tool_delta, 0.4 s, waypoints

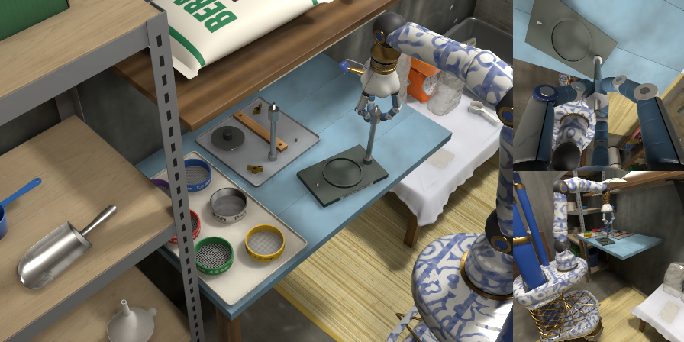R 283 1150 1230, -1 100 1, 84 0 55, 20, tips 0 -17 145, 15 3 144, -14 15 145. Base. Camera 2091, 0 74 67, 100 0 0

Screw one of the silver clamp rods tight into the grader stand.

R499499500500500500505t500497500i501501500m497501500 B500500500
